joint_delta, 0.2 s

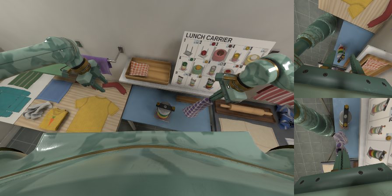R joints 35 82 -49 130 -128 89 -69, 308 -330 486, 8 15 -99, 100 -3 8, 2. L joints 76 61 -87 116 115 -85 -16, 378 221 496, -1 -29 -96, 100 -7 1, 45. Torso joints 669. Base. Camera 77 0 909, 48 0 -88, -1 -100 0

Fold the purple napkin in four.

R510476510506493535596498 L473520512495499543458500 B500500500
